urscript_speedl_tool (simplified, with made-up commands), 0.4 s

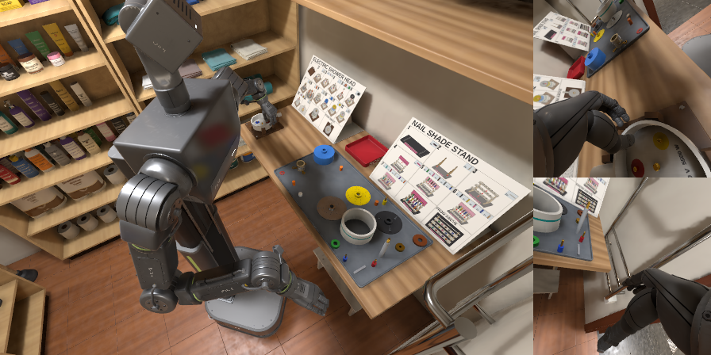R 27 786 222, 0 100 0, 96 0 -27, 81, tips 13 -10 103, 18 89 104, 3 90 105, -11 90 102, -24 88 86. L -83 862 1140, -7 98 17, -73 -17 67, 20, tips 13 -23 104, 20 -55 105, 5 -56 105, -9 -34 54, -18 -34 48. Base. Camera 925, -8 75 65, 99 11 0

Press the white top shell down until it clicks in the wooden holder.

right: speedl(in_tool([0.000, 0.000, 0.000, 0.00, 0.00, 0.00]), a=5)
right: rq_move(0)
right: set_thumb([0.000, 0.000, 0.000])
right: set_index([0.000, 0.000, 0.000])
right: set_middle([0.000, 0.000, 0.000])
right: set_ring([0.000, 0.000, 0.000])
right: set_little([0.000, 0.000, 0.000])
left: speedl(in_tool([-0.006, 0.052, -0.063, 0.07, 0.12, -0.57]), a=5)
left: rq_move(193)
left: set_thumb([0.000, 0.000, 0.000])
left: set_index([0.000, 0.000, 0.000])
left: set_middle([0.000, 0.000, 0.000])
left: set_ring([0.000, 0.000, 0.000])
left: set_little([0.001, 0.000, 0.004])
set_base([0.000, 0.000, 0.000])
